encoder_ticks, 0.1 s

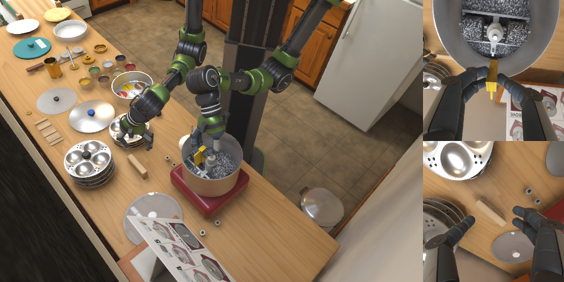R joints 8 -1 100 -37 -84 -113, 468 -346 132, 0 0 -100, -23 97 0, 65, tips 0 -42 145, 12 41 146, -12 41 146. L joints -41 21 97 -43 -105 -93, 539 -72 289, 21 -13 -97, 54 84 0, 11, tips 0 13 145, 12 -16 146, -12 -15 147. Torso joints 833. Base. Camera 1082 37 1064, -60 -9 -79, -22 97 5
2143,2036,3189,1626,1095,767,65,0,-42,145,12,41,146,-12,41,146,1584,2290,3149,1555,850,988,11,0,13,145,12,-16,146,-12,-15,147,833,0,0,2048

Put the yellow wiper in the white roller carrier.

2143,2036,3189,1626,1095,767,66,0,-42,145,12,42,146,-12,40,146,1581,2272,3085,1571,913,1044,0,0,1,141,12,-7,143,-12,-4,143,833,0,0,2048
